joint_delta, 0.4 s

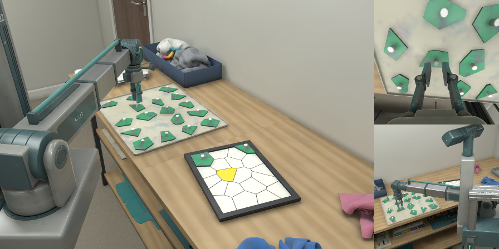R joints -80 90 153 151 0 -90 39, 182 752 53, 0 0 -100, 65 -76 0, 24. Torso joints 588. Base. Camera 452 -683 743, -3 87 -50, 100 2 -3

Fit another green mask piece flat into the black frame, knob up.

R500496500500501505500500 B500500500
